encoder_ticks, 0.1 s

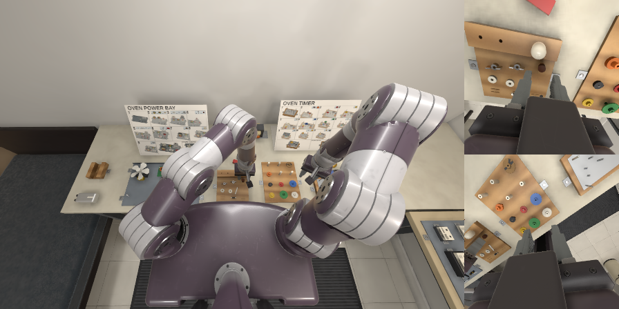R joints 31 5 51 109 2 13 -4, 310 -329 209, 1 0 -100, -48 -88 0, 35. L joints -41 62 10 99 -3 8 44, 361 -63 72, 0 0 -100, 0 -100 0, 35. Torso joints 907. Base. Camera 32 -2 908, 48 0 -87, -1 -100 0
2401,2109,2625,3292,2069,2199,1999,35,1578,2754,2161,3175,2016,2140,2547,35,907,0,0,2048

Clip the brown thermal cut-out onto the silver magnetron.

2399,2111,2624,3290,2075,2203,1989,35,1578,2754,2161,3176,2020,2139,2543,35,907,0,0,2048
